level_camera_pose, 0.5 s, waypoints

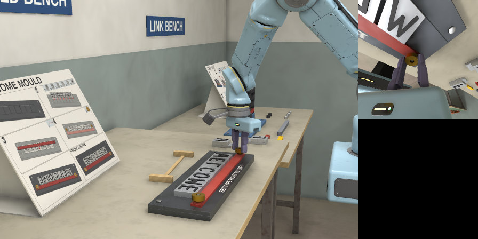R 164 335 1306, -1 100 0, -56 0 83, 25. Camera 383, 0 19 98, 100 0 0
R541584576499600500444500583025

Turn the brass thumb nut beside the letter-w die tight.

R544584576499600500550501587016
